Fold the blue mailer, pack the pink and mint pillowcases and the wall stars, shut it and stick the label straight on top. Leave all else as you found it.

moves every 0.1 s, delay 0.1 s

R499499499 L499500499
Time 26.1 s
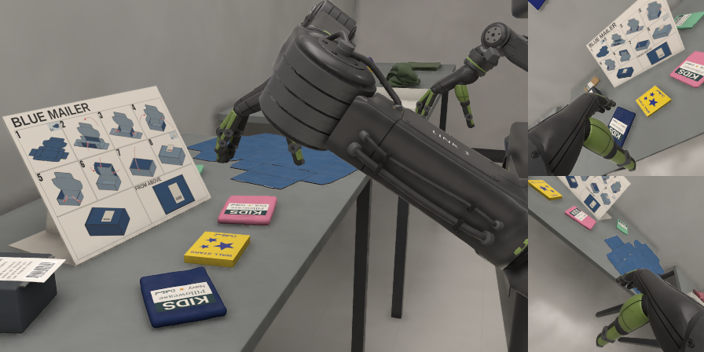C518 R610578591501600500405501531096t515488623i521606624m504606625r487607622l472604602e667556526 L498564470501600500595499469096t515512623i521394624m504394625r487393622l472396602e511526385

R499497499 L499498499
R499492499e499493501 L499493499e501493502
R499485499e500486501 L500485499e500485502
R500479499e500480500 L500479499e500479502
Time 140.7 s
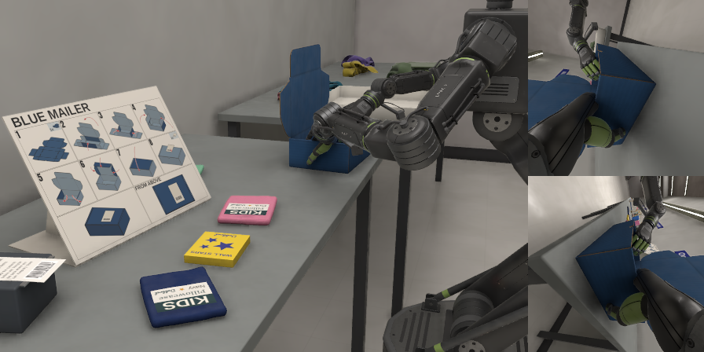C518 R562613695439578511465486408008t519537624i520558623m504562623r487564621l472568609e663569748 L533613636453578541450514415004t518462625i522443623m504443622r487435621l473433609e574575531

Ri500497499
Rt497513495
hold
Rt498514495
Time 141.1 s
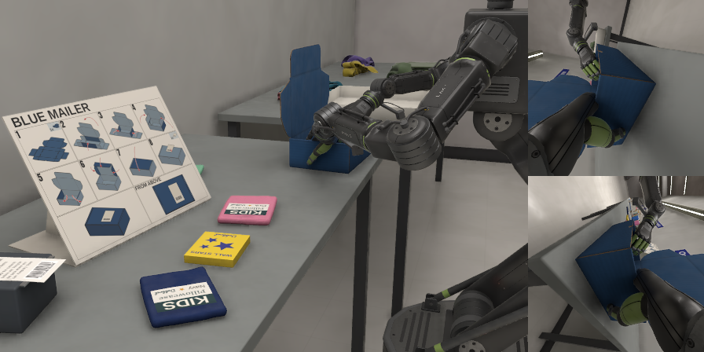C518 R562613695440579510464485408007t518537624i520558623m504562623r487564621l472568609e662569748 L533613636453579540450514415004t518463625i522443623m504443622r487435621l473433609e574575531

Rt497500500i501507503m500499502r500496500l500495500 L500505502t498488496i499497502m500496503r500506500l500507500
R499513501t497498501i501508503 Lt500477491i499503500m500499502
R499511501t497497500m500498501r500496500l500495500 L500504502t501468485i499509497m500503500
R500509502t498499500m500495500r500496500l500495500 L501503502t501469485i499511495m501506497
R500507502t499500500r500496500l500495500 L501502502t501469485i499512495m501507497r501504498l500502499
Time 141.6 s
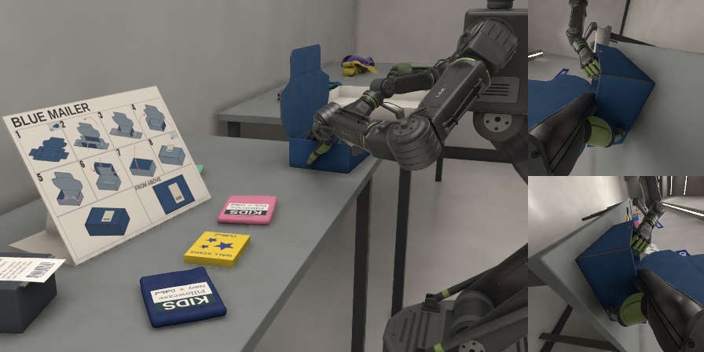C518 R561613695440579510465485407014t516534624i521565626m504560625r487560621l472562609e662569748 L533612636453579540450514414004t518461625i521442624m504441624r487440622l473438609e574575531

R500506501m500495500r500496500l500495500
R500504501t500501500i500499500m499500500r501500500l500498500 L501501502
R501502502t501513496i500493498m500498499r500499500 L501500502r500502499l500501500
R496501501t502524490i500487496m500495497r500497499 L499499500502500501500
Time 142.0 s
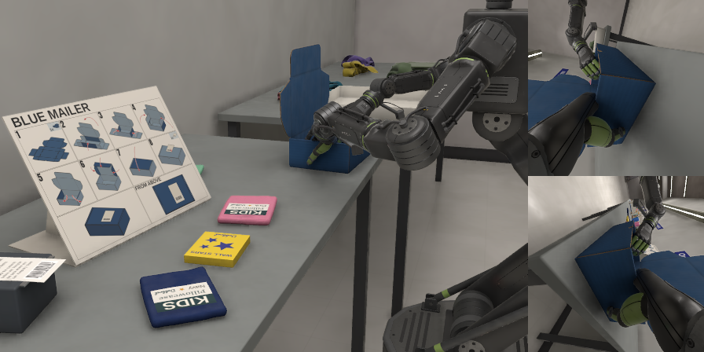C518 R561613695439579510466486407013t515533625i521565626m504557626r488558622l472559610e663568748 L532612636453579540450513415004t518461625i520442624m505441624r488441621l473439609e574575531

R489500500501498502500t503530487i499485495m501492496r500496498l500498499 L496498498502498501500
R483499499501496502500t503527487r501495498 L492498496502497502500
R481500498501496501500t503528487m500491496l500497499 L491499495502497501500
R481501497500496501500i500492497m500491496 L491500495501496501500
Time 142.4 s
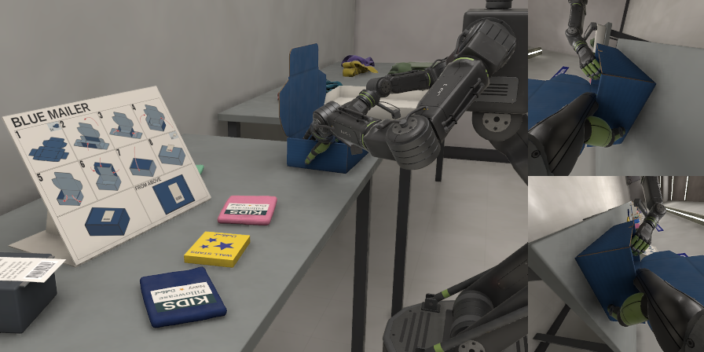C518 R557612695438578509469487406004t516537624i520557623m504556625r488557621l472559609e657569747 L530612635451578538453513413004t518461625i520442624m505441624r488440621l473439609e574574530

R481502497499496501500t502527488 L491501495501496501500
R486502497500497501500 L494501496m500507496
R493502498 L497500498502499501500
hold
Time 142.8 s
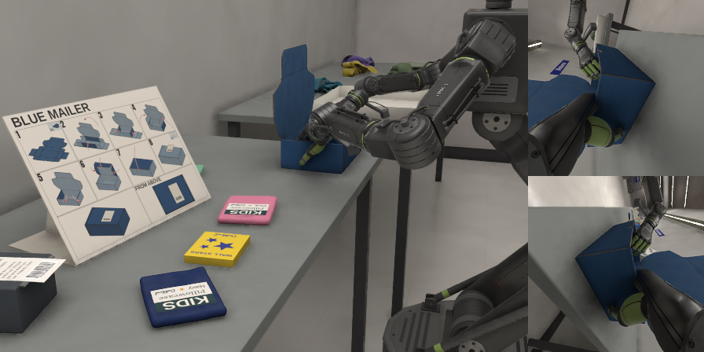C518 R550613694438578506474487404004t516537624i521556623m504556625r488557621l472559609e651571746 L526612633450579536457513411004t518461625i520442624m504441623r488440621l473439609e574574530

hold
Rt501521491i500494498m501494497r500497499 Lt500477490i500509496m500506497r500501500
R499501499t500507498i500498499m500498499r500499500l500499500 Lt500492497i500503499m500502499l500501500
Rt500499500i500501500m500501500r500501500l500501500 Lt500501500i500499500m500499500r500499500l500499500
Rt500497500i500503500m500503500r500503500l500503500 Lt500503500i500497500m500497500r500497500l500497500
Rt500496500i500505501m500505500r500504500 Lt499504500i500495500m500495500r500494500
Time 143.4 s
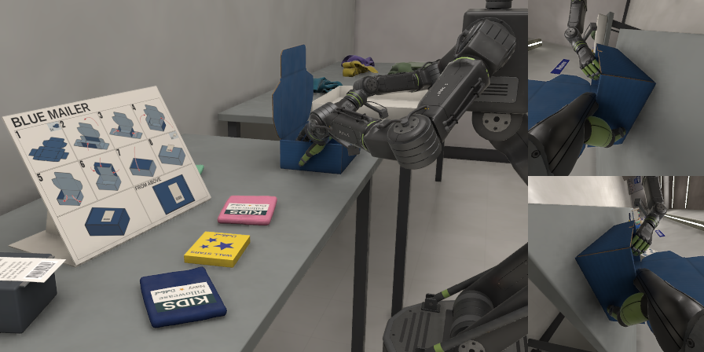C518 R550613694438578506474487404007t516535624i521557623m504557625r488558622l473559609e651571746 L526612633449578536458513410007t519463625i521441624m504440624r488440621l473438609e575574530

R501501500t499482500i500519502m500515500r500515500l499514500 Lt498520499i500481501m500486501r500488500l499484500
Rt499470500i500526503m500528500r500528500l498524501 Lt497534498i500470502m500472502r500475500l498476500
Rt499464500i500538501m500533500r500536500l498530498 Lt498538499i500463501m500465502r500466500l499469496
Rt500472499m500533499r500533499l500529493 Lt499529499m500473501r500468500l500477494
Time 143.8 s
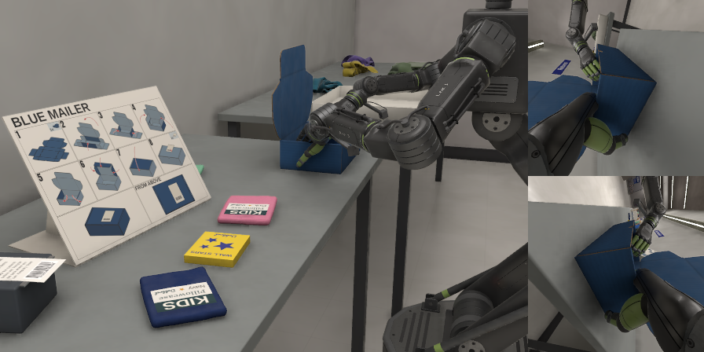C518 R549613694437578506474486404051t515513625i521580626m504579626r488579622l471579611e651571746 L526612633449578537457514411055t516488625i521416626m504419626r488420622l471418610e575574529

Rt500483499i500516498r500521499 Lt499517499m500481500l502486495
Rt500491499i500507498m500512500l501511494 Lt499508498i500495498m500491499r500491499l501493497
Rt500496499m500504500 Li500497499m500495499r500497500
Ll499497498
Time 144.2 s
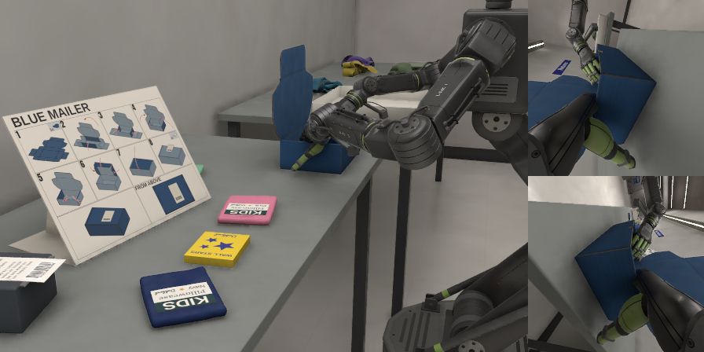C518 R549613694437578506474486404096t515490623i521604625m504606625r488606622l472603603e651571746 L526612633449577537457514411096t515511623i521396625m504395626r487394621l472398604e575574529

R501501499500500500500 Lt500501500
hold
hold
hold
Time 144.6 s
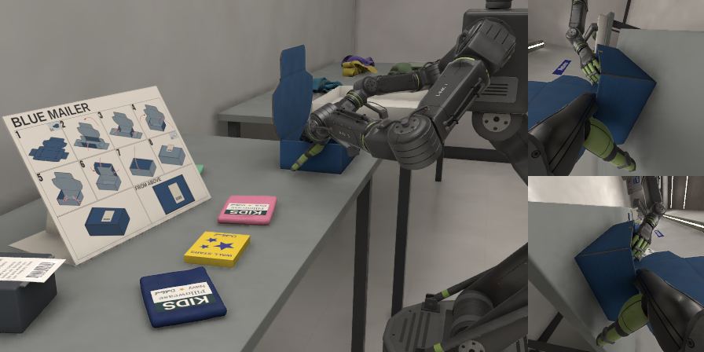C518 R549613694437578506474486404096t515488623i521605624m504606625r488607622l472604602e651571746 L526612633449577537457514411096t515513623i521394624m504394625r487393622l472399604e575574529

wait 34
R501501500
R501498500 L501498499
R504484499 L504485498
R507469497 L507469497
R509461496 L509461497
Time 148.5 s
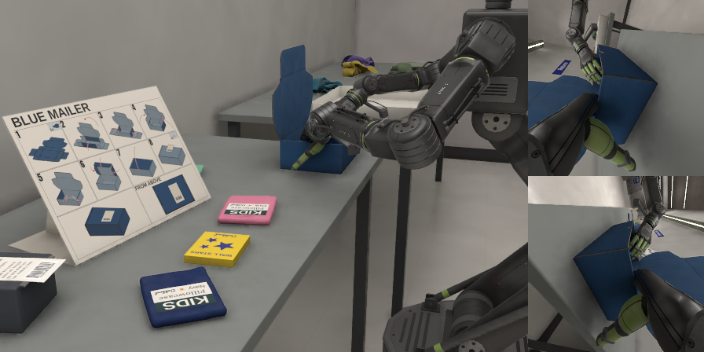C518 R550608694437578506474486404096t515488623i521605624m504606625r488607622l472604602e652568747 L527608633449578537457514411096t515512623i521394624m504394625r487393622l472399604e574572528

R509461497 L509461497
R508461497 L508461497
R508464498499501499500 L507462496500499499500
R509476502497506496500 L501463489500494497500
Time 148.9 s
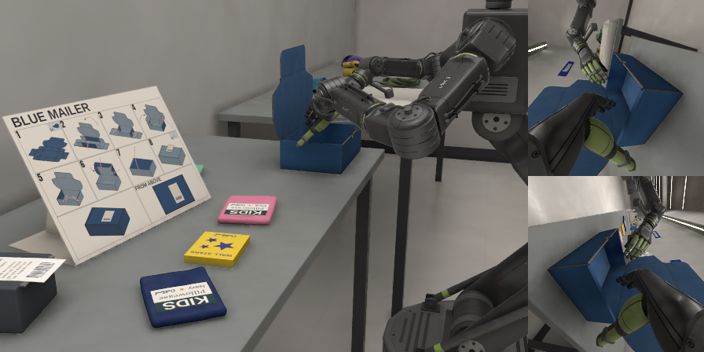C518 R553592693437578506474486404096t515488623i521605624m504606625r488607622l472604602e652562750 L530591631448577537457514411096t515512623i521394624m504394625r487393622l472399604e572565525

R510489507495512493500 L496465480501489495500
R510496509494516492500 L494466476502486494500
R509497509494516492500 L493466476502485494500
R509497509494516492500 L492466476502485494500
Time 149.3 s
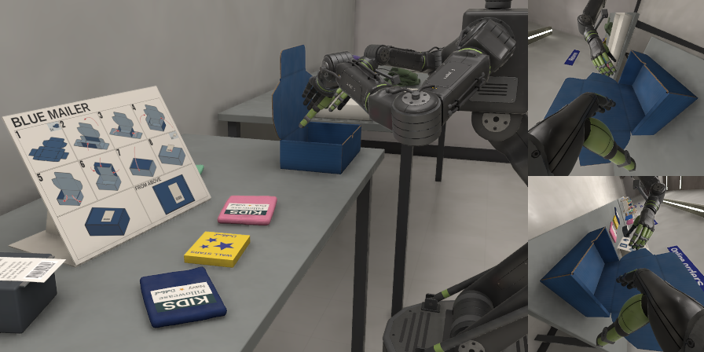C518 R558587696447584511455483412096t515488623i521605624m504606625r488607622l472604602e656560751 L528576623449581529474518405096t515512623i521394624m504394625r487393622l472399604e574557519

R509497510493516491500 L492467476502486494500
R510497510493516491500 L493468477502486494500
R509497510494516491500 L492468477502485494500
R509497510494515492500 L489472477502485494500
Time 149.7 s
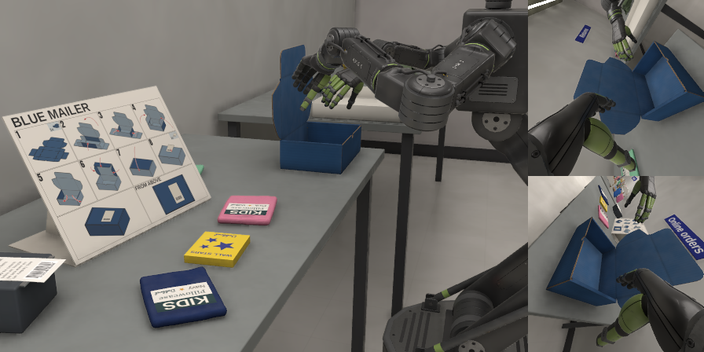C518 R562587700461591513433482428096t515488623i521605624m504606625r488607622l472604602e658559752 L524562612451585521497523403096t515512623i521394624m504394625r487393622l472399604e576549514

R509497510494515492500 L486477476502486494500
R509497511494516492500 L484481476502486494500
R509497511493516492500 L482485477502486494500
R509498510493516493500 L479490477502486493500
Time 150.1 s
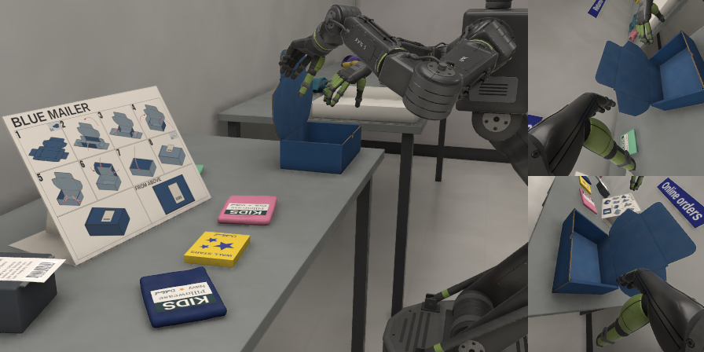C518 R566586705476596511416485447096t515488623i521605624m504606625r488607622l472604602e660557753 L518553602456589514521525405096t515512623i521394624m504394625r487393622l472399604e577544512

R509498510494517493500 L477494478502486493500
R508498511494517494500 L475498478501485494500
R508498511494517495500 L474501477501485494500
R508498510494517495500 L475504478502486493500
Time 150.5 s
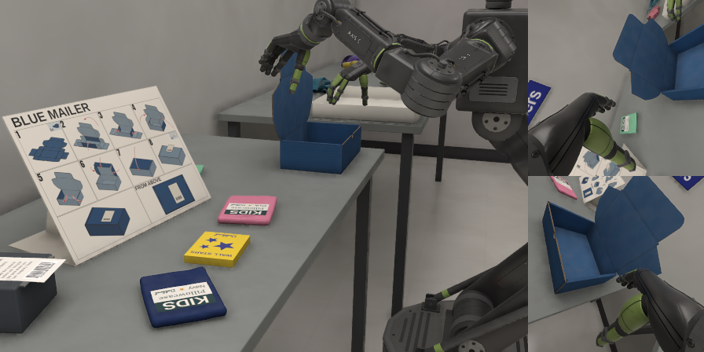C518 R570585709487599506405490471096t515488623i521605624m504606625r488607622l472604602e662555753 L507551592463593507543524413096t515512623i521394624m504394625r487393622l472399604e575544513

R508499510494518496500 L476507478502486493500
R508499510495518497500 L478509478502486494500
R508499510495518497500 L481512478502486495500
R507499510495518498500 L485517479501485495500
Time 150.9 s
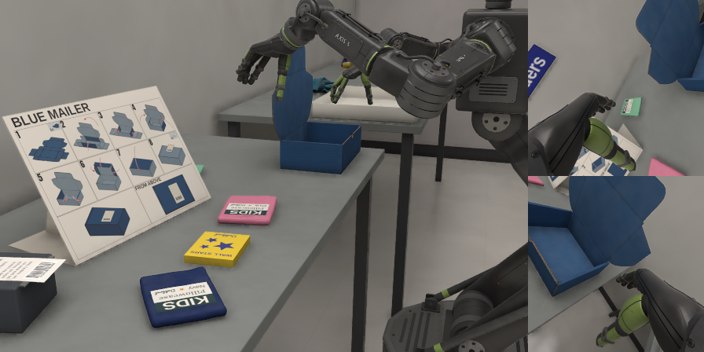C518 R573585713494600500400494498096t515488623i521605624m504606625r488607622l472604602e664554754 L497556582472596503563521425096t515512623i521394624m504394625r487393622l472399604e574545514

R507499510495518498500 L488520479501485494500
R507499510496518499500 L491524480501486494500
R506499510496519500500 L494528480502486495500
R505500509496519501500 L497531480502485495500e510499492
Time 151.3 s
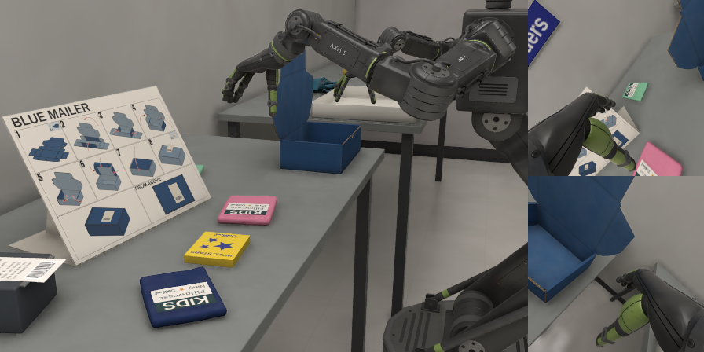C518 R576585718495600495404497526096t515488623i521605624m504606625r488607622l472604602e666554754 L492566573481598500579515441096t515512623i521394624m504394625r487393622l472399604e576546513

R505500508497518501500e501499500 L498532480501485495500e508498492
R506500508497518501500 L499533481501485494500
R505500509497519501500 L499533481502486494500
R505501509497519501500 L499533480502486495500
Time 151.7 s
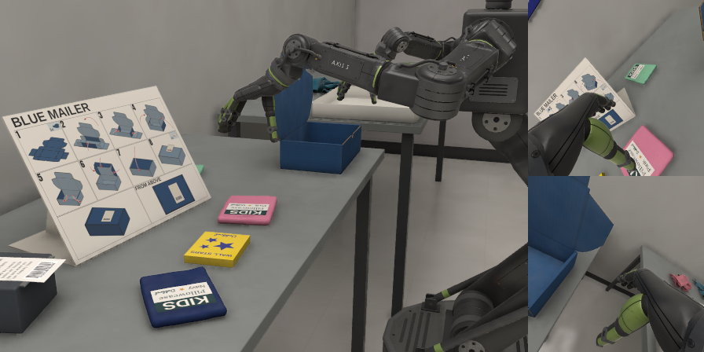C518 R578585721491599491415497553096t515488623i521605624m504606625r488607622l472604602e667554754 L491581564490599499592509461096t515512623i521394624m504394625r487393622l472399604e579546511

R505500508497518501500 L499533480501485495500
R505500508497518501500 L499533480501485495500
R505500508498518501500 L499531482501487495500
R504500505499511501500 L500519489501492497500
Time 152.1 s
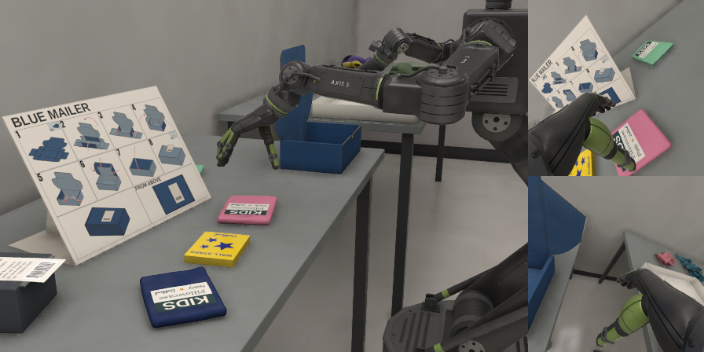C518 R579586725487599490433499574096t515488623i521605624m504606625r488607622l472604602e665556753 L490596555498600500598502482096t515512623i521394624m504394625r487393622l472399604e581549511

L500506497500497499500
hold
hold
hold
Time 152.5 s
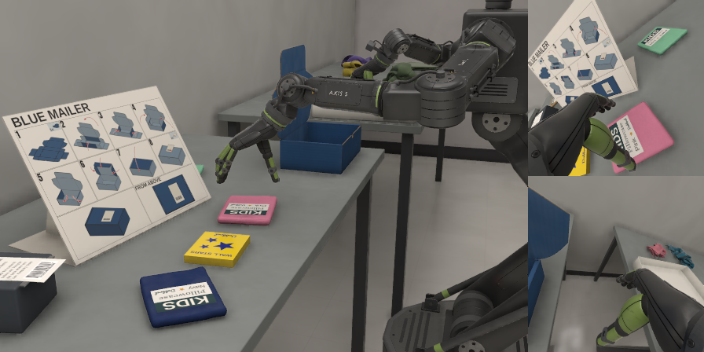C518 R580586726485598490438499578096t515488623i521605624m504606625r488607622l472604602e665556753 L490599554500600500599500487096t515512623i521394624m504394625r487393622l472399604e580550511

hold
L502498500
hold
hold
L501498500
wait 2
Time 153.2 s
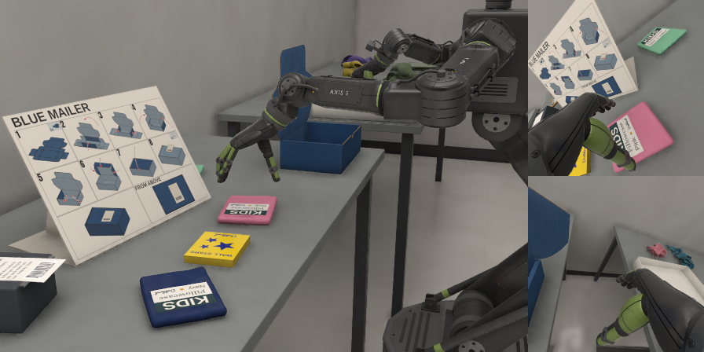C518 R580586726486598490438499578096t515488623i521605624m504606625r488607622l472604602e665556753 L491599554500600500599500487096t515512623i521394624m504394625r487393622l472399604e581549511

hold
Le500511503
L501498501e502520505
Le502523507
L500498500e501524509
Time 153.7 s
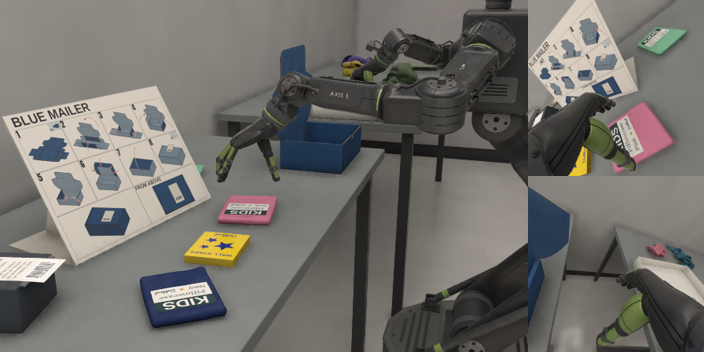C518 R580586726486598490438499578096t515488623i521605624m504606625r488607622l472604602e665556753 L491599554500600500599500487096t515512623i521394624m504394625r487393622l472399604e581556513

L500499500e501527511
Le501528513
Le500528516
L501498500e500529519
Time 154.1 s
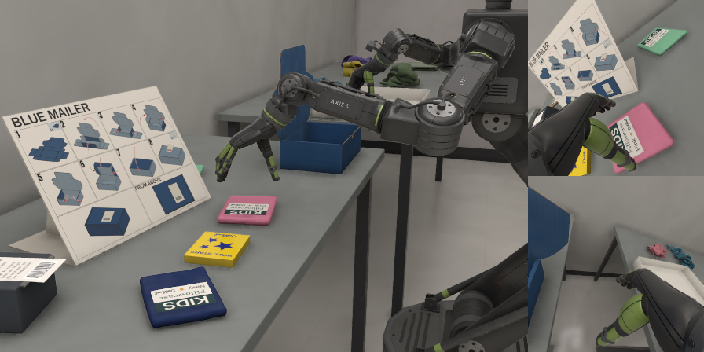C518 R580586726486598490438499578096t515488623i521605624m504606625r488607622l472604602e665556753 L490599554500600500599500487096t515512623i521394624m504394625r487393622l472399604e581568518

L500498500e499529522
Le498527524
Le498520520
L501499500
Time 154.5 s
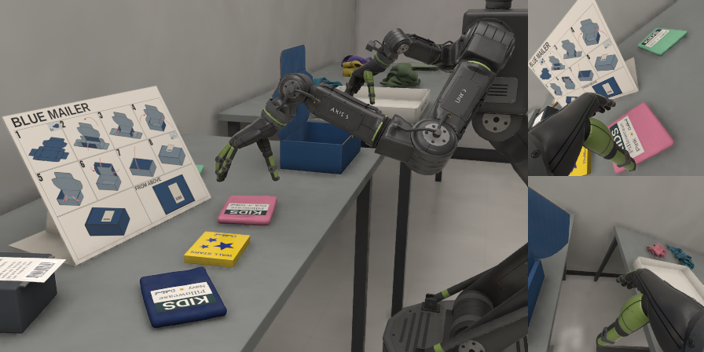C518 R580586726486598490438499578096t515488623i521605624m504606625r488607622l472604602e665556753 L490599554501600501599500486096t515512623i521394624m504394625r487393622l472399604e581579528

hold
hold
hold
L501498500500500501500i500499500
Lt500504499i500494498m500497499r500499499
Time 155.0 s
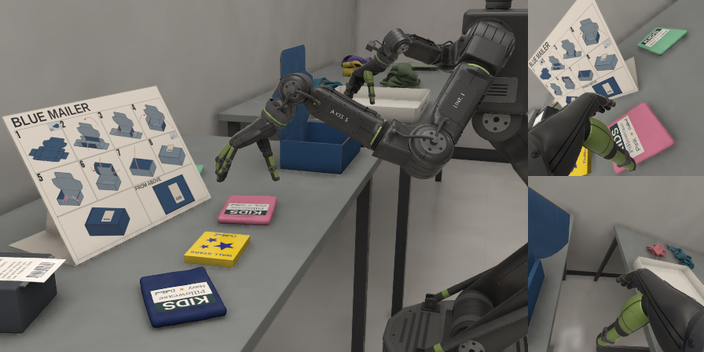C518 R580586726486598490438499578096t515488623i521605624m504606625r488607622l472604602e665556753 L491599554501600500599499486096t515512623i521394624m504394625r487393622l472399604e581579528

Lt499512494i500490494m500490494r500494497l499494497
Lt499518489i500482488m500482488r500488492l499490493
Lt501518487i500482487m500482487r500480486l498482486
Lt504513488i500490491m500489491r500486489l498482485
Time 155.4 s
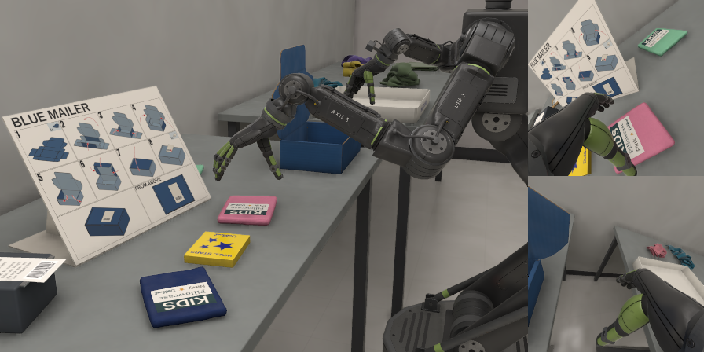C518 R580586726486598490438499578096t515488623i521605624m504606625r488607622l472604602e665556753 L491599554500600500599500486096t514527615i521381616m504380617r487385617l472393601e581579528

Lt503507493i500493493m500492493
Lt499503496r500494495
Lt498501499m500497498l499496495
L501502500t498496505i500504504m500505504r500504504l501504504
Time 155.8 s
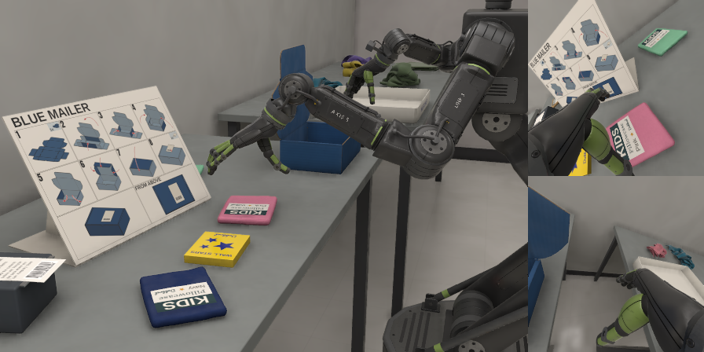C518 R580586726486598490438499578096t515488623i521605624m504606625r488607622l472604602e665556753 L491599554500600500599500486096t516536606i521371607m504370608r487371606l470379588e581579528

L501513500m500505504r500505504
L501523501t500496504m500505504r500506505
L501526501t500496503i500505504m500504504r500505504
L501527501499500501500t500496503i500505504m500504504r500504503
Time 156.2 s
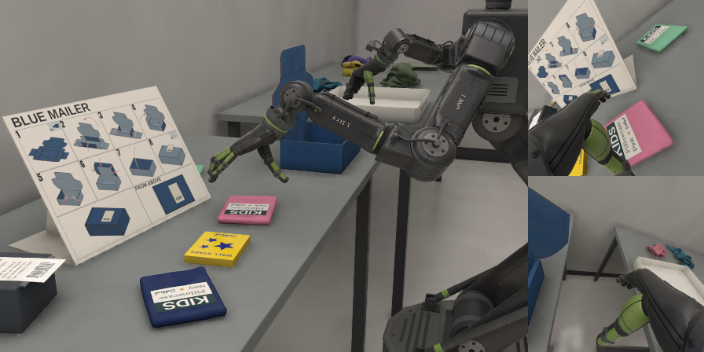C518 R580586726486598490438499578096t515488623i521605624m504606625r488607622l472604602e665556753 L491606554500600500599500486096t515532611i521375611m504375612r487376610l472384594e583582529

L500526500m500504503
L500525500t500497502
L501520500i500502501
L501513500t500501498i501500500
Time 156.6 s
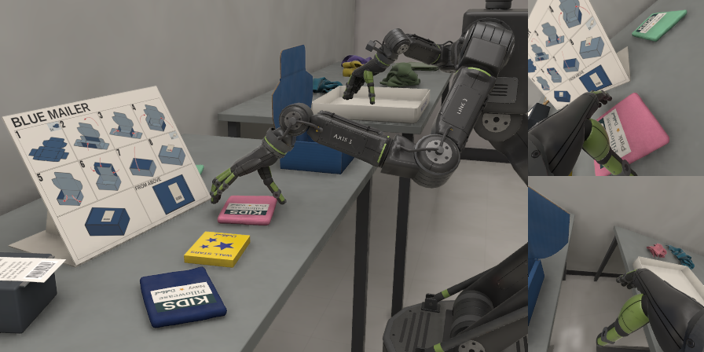C518 R580586726486598490438499578096t515488623i521605624m504606625r488607622l472604602e665556753 L491618554499600499599501486096t515527615i521380615m504379616r487379613l472384594e586586530

L501506500t500499500i500502501
Lt500499500i500499500
Lt500499501
hold
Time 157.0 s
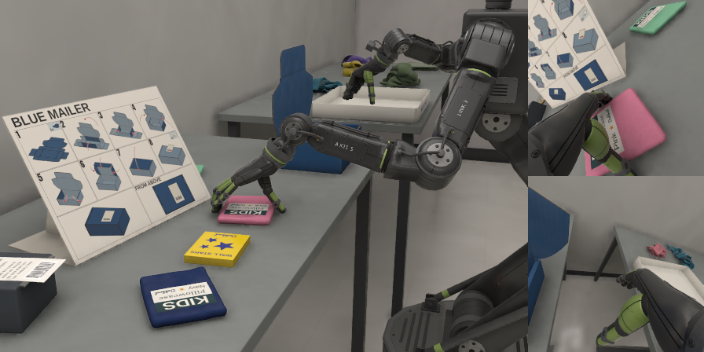C518 R580586726486598490438499578096t515488623i521605624m504606625r488607622l472604602e665556753 L491620554499600499599501487096t515528614i521380616m504379616r487379613l472384594e586586531

L500499500t500499501
L500500500
L500502500t500498500
hold
hold
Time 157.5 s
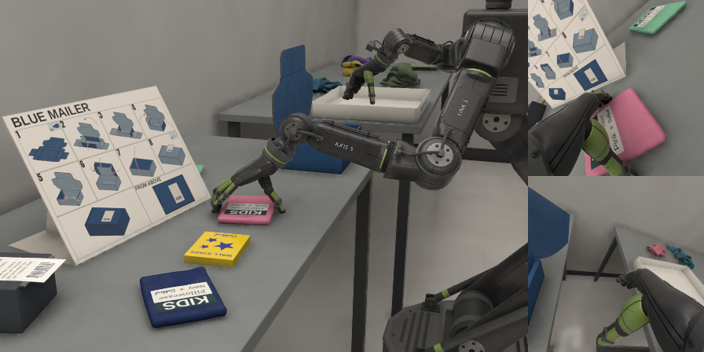C518 R580586726485598490438498578096t515488623i521605624m504606625r488607622l472604602e665556753 L491620554499600499599500487096t515525615i521380615m504379616r487379613l472384593e586586531

Lt499500500
hold
L500501500t499497503i500510506m500508506r500508506l500508506
L500498500t500488508i500514509m500511508r500512508l500511509
L501496500i500514508m500512508r500512508l500511508
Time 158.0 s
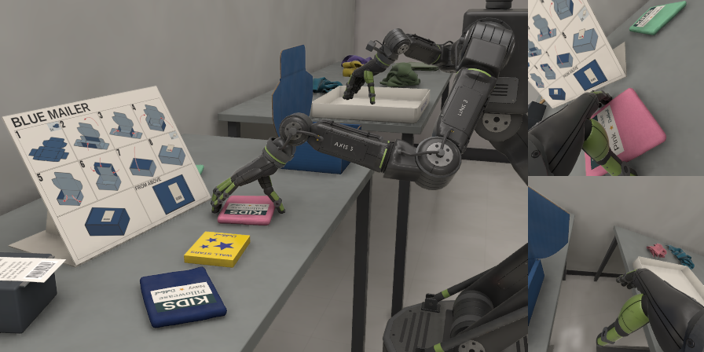C518 R580586726486598490438499578096t515488623i521605624m504606625r488607622l472604602e665556753 L490620554499600499599501487096t515526616i521384618m504381618r487383616l472389598e586586531

L501497500i500514505m500515505r500513504l500512507
L501498499t500485505i500514503m500515503r500513502
L501499499t500483503m500514501r500512500l500509504
Lt500487502i500513500m500510501r500512500l500510504
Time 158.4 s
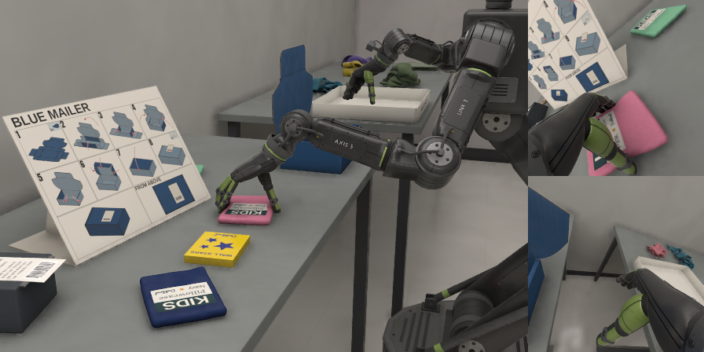C518 R580586726486598490438499578096t515488623i521605624m504606625r488607622l472604602e665556753 L490618554499600499599501486096t515513623i521402625m504396625r488400622l472403606e586585530

L501500500t500492501i500512500m500514501r500512500l500509502
Lt500490501i500511500m500513501r500512500l500516501
Lt500485501i500512500m500512500r500512500
Lt500485501i500512500m500512500r500512500l500511500
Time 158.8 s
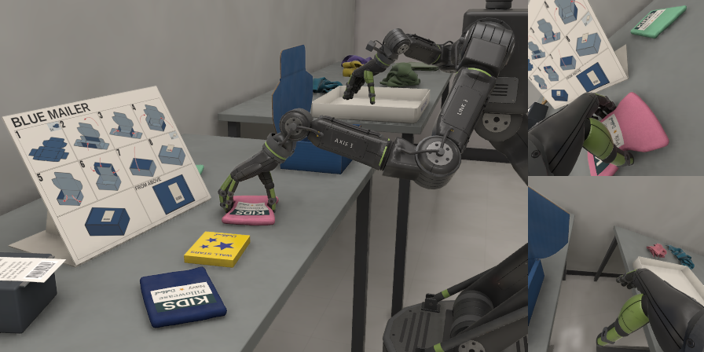C518 R580586726486598490438499578096t515488623i521605624m504606625r488607622l472604602e665556753 L490618554499600499599501486076t515504624i521414625m504411625r488414622l472419609e586585530

Lt500486501i500512500m500512500r500512500l500513500
Lt500487500i500512500m500512500r500512500l500513500
Lt501487500i500512500m500512500r500512500l500510500
Lt501488500i500513500m500512500r500512500
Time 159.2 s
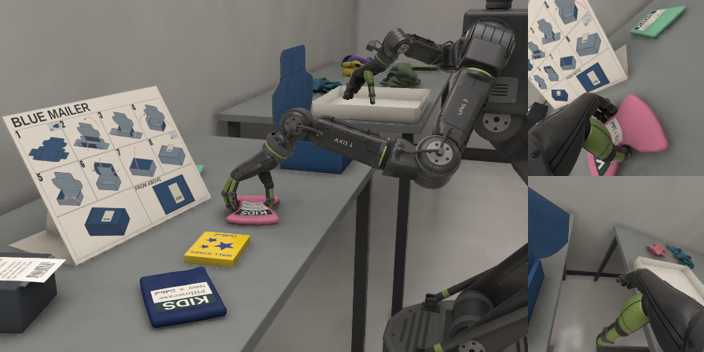C518 R580586726485598490438499578096t515488623i521605624m504606625r488607622l472604602e665556753 L491617554499600499599501486053t514494624i521426626m504426625r488428622l472434609e586585530

Lt500487500i500510499m500512500r500506500
Lt500499500i500509499m500506500r500506499
Lt500497500i500505499r500506499l500502500
Lt501484498i500509497m500503498r500508499l500504500
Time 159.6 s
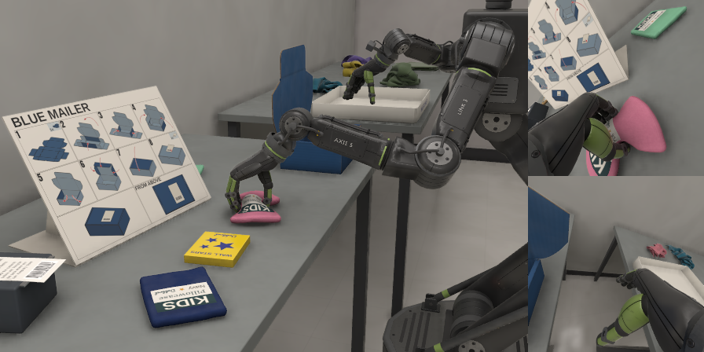C518 R580586726485598490438499578096t515488623i521605624m504606625r488607622l472604602e665556753 L491617554499600499599501486038t515489624i521436626m504437626r487436622l472437609e586585530

Lt502471495i499515495m500507497l500504500
Lt502464492i499517494m501509497l500503500
Lt502471492i499514496m501508498r500505500l500504500
Lt501483494i500511497m500507498r500506500l500506500
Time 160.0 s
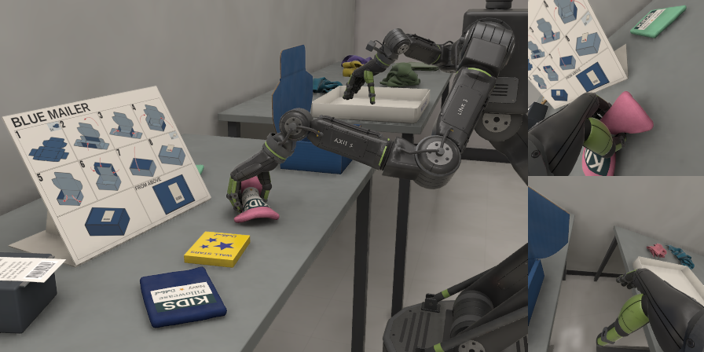C518 R580586726486598490438499578096t515488623i521605624m504606625r488607622l472604602e665556753 L491618554500600499599500486000t517462620i520450621m504445623r487442621l472441609e586585530

Li500510497m500506499r500507500l501507500
Lt501490497i500510497m500506500r500507500l501507500
Lt501491498i499511498r500506500l501506500
L501495500t501497500i499508499m500502501
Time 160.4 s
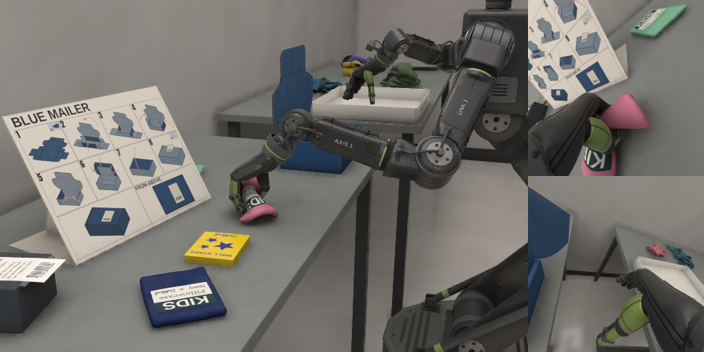C518 R580586726486598490438499578096t515488623i521605624m504606625r488607622l472604602e665556753 L491618554499600499599501487000t516460620i521452623m505452622r487450622l472448610e586585530

L501486500t500499501i499506499
L502476499t500500501m500501501
L504469499t500501501i499504499m500501502
L507468498t500500501
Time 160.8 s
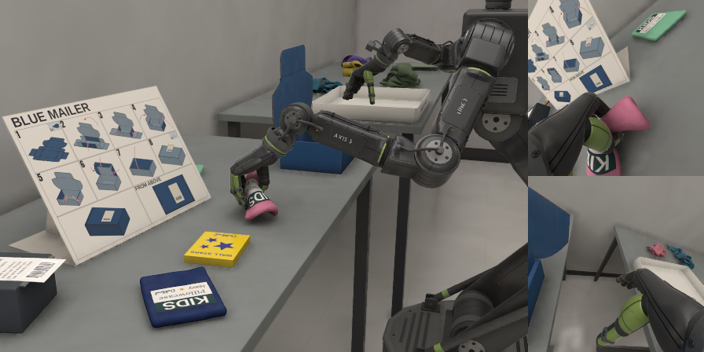C518 R580586726486598490438499578096t515488623i521605624m504606625r488607622l472604602e665556753 L491611554499600499599501486000t515465623i521454624m505453623r487452622l472451610e585583529

L507467498t500500501i500501500
L507468498
L507468498t500499500
L505475499
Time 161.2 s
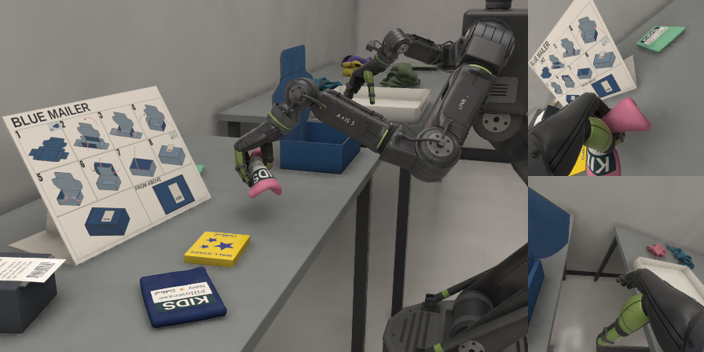C518 R580586726486598490438499578096t515488623i521605624m504606625r488607622l472604602e665556753 L493598553499600499599501487000t515468624i521454624m504454625r487452622l472451610e583579526

L503487499i499500500
Lt500499500
hold
hold
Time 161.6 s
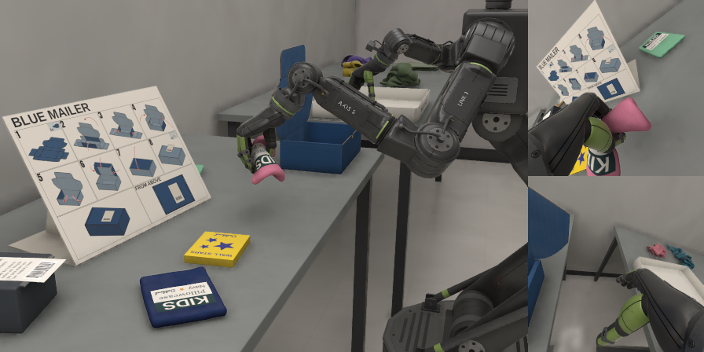C518 R580586726486598490438499578096t515488623i521605624m504606625r488607622l472604602e665556753 L494593553499600499599501486001t515469624i521453625m504454625r487452622l472451610e582577525

hold
hold
L501499501
hold
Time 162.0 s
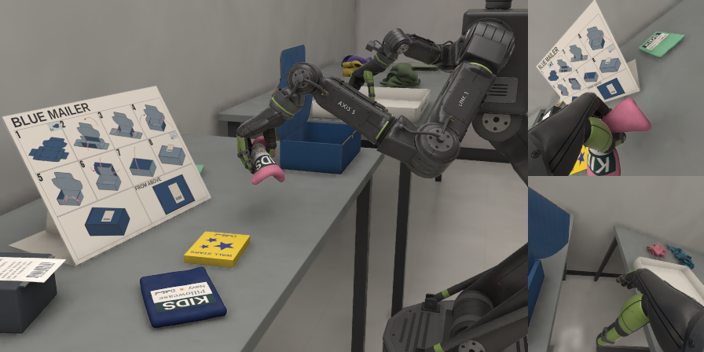C518 R580586726486598490438499578096t515488623i521605624m504606625r488607622l472604602e665556753 L494593553499600499599501486001t515470625i521452625m504454625r487452622l472451610e582577525

L501499500
hold
hold
hold
L514492514500507500500
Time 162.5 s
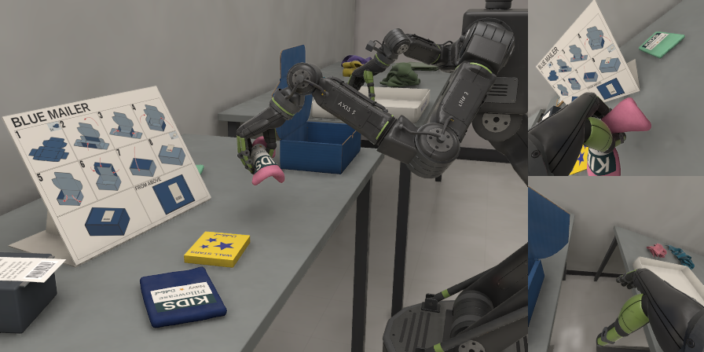C518 R580586726486598490438499578096t515488623i521605624m504606625r488607622l472604602e665556753 L494594553499600500599501486001t515470625i521452625m504454625r487452622l472451610e582578525

L527486528500515500500
L532484534500518499500
L532484534500519499500
L531486534500519500500
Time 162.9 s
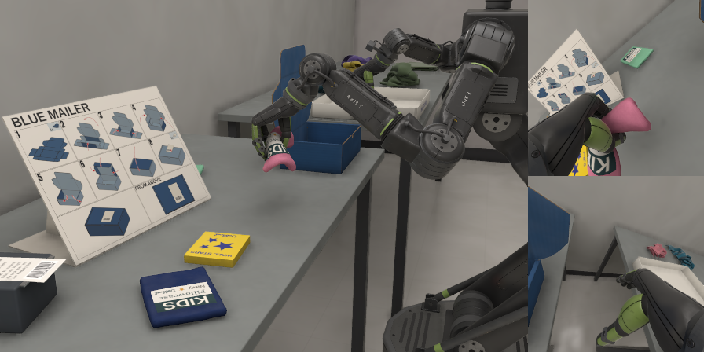C518 R580586726486598490438499578096t515488623i521605624m504606625r488607622l472604602e665556753 L506588566499600500593501463001t515470625i521453625m504454625r487452622l472451610e584577523

L531489534500518500500e500503503
L531492534500518499500e498504505
L531494535500519499500e497503505
L530497535500519499500e497504506
